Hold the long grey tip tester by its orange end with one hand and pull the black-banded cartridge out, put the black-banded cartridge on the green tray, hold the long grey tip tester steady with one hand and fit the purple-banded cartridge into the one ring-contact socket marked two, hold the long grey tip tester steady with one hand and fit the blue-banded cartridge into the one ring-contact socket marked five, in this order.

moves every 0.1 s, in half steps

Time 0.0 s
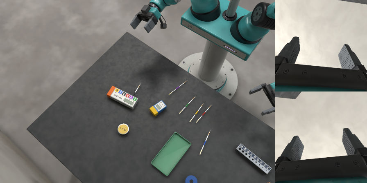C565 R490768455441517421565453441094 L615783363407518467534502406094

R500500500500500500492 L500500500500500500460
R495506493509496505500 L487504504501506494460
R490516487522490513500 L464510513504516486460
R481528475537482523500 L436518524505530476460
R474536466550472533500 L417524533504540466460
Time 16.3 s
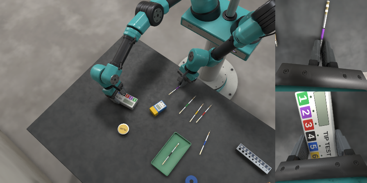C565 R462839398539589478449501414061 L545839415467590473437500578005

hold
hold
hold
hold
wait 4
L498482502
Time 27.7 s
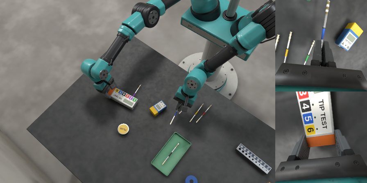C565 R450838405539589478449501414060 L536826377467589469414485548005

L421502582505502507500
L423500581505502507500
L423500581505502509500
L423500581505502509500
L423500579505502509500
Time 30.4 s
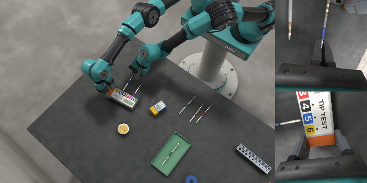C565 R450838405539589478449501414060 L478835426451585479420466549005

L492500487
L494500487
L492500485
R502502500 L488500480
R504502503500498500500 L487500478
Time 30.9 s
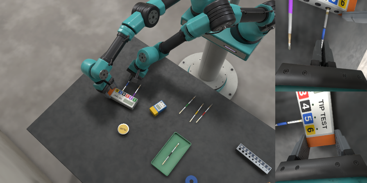C565 R450838405539589478449501414060 L476835421451585479420466549005

L485498476
R502502502 L485500476
L483500474
R503502504500496500500 L483498474
R505502507 L482498471
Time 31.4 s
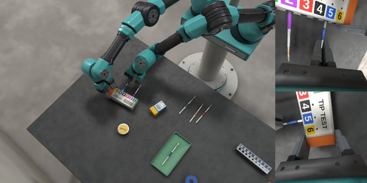C565 R450837405539589477448500414060 L472835416451585480420466549005

L485498474
L487498478
L490498485
hold
hold
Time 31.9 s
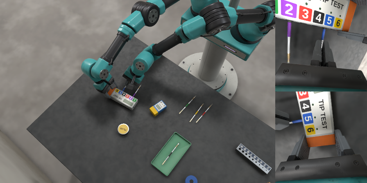C565 R450837405538589477448500414060 L471835413452585481420466549005

R502496502502496498500 L498498498
R502490500502498498500 L501500504
R500488500 L503502504
hold
hold
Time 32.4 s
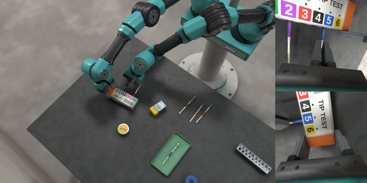C565 R450837405539590478449501414060 L471835414451584479420465549005

R498494500500500498520 L503504504500502498513
hold
hold
hold
L500500500
hold
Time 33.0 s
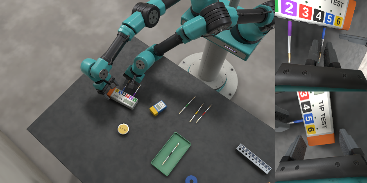C565 R450836405539589478449501414080 L471835414451585480420466549018

R500496500 L502498500
R497476504 L510484503
R495450507500500500514 L519468507500500500540
R494424515 L531450510500500500540
R495410526 L541438509500500500540
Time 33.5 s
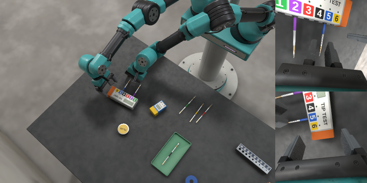C565 R449826406539589478449501414090 L475829415451585480420466549027

R498420528 L549430509500500500533
R503444523 L551432509
R502472512500500500500 L541444507
L529462506
L514484502
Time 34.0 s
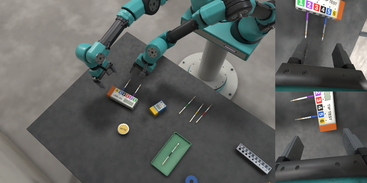C565 R449813411539589478449501414094 L486814417451585480420466549060

L504494501
hold
hold
hold
hold
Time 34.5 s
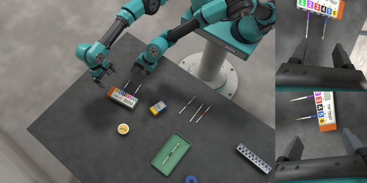C565 R449814411539589478449501414094 L487813417451585480420466549060

hold
hold
hold
hold
hold
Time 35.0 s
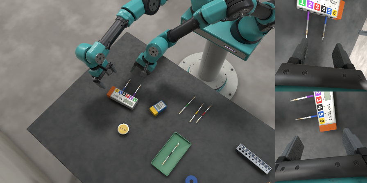C565 R449814411539589478449501414094 L487813417451585480420466549060

done
